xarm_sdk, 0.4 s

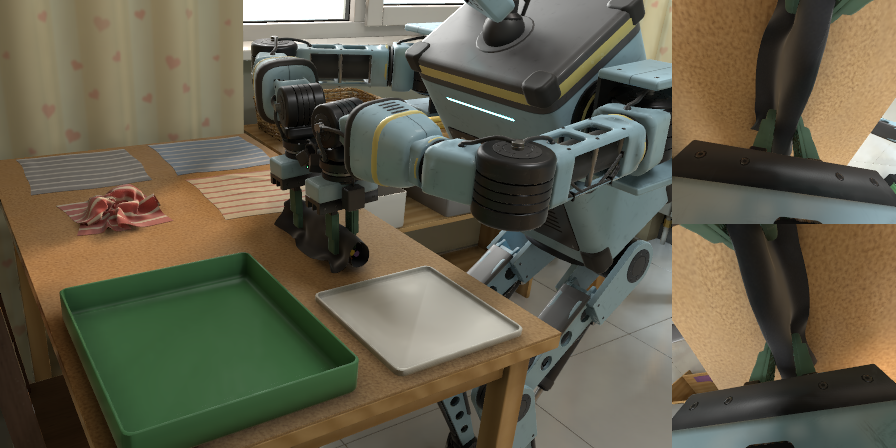R 463 -114 32, -7 2 -100, 100 -1 -7, 23. L 462 5 31, -7 1 -100, -100 1 7, 23. Base. Camera 1028 847 506, -50 -77 -40, -85 53 5
right.set_servo_cartesian([462.9, -114.2, 31.6, -175.8, -1.2, 89.2])
right.set_gripper_position(175)
left.set_servo_cartesian([461.7, 5.2, 31.4, 176.1, 0.6, -90.6])
left.set_gripper_position(176)
base.move(0.0, 0.0, 0.0)

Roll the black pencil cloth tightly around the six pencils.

right.set_servo_cartesian([468.0, -115.0, 46.1, -170.0, -0.9, 89.1])
right.set_gripper_position(168)
left.set_servo_cartesian([466.9, 4.3, 46.4, 170.0, 0.9, -90.7])
left.set_gripper_position(168)
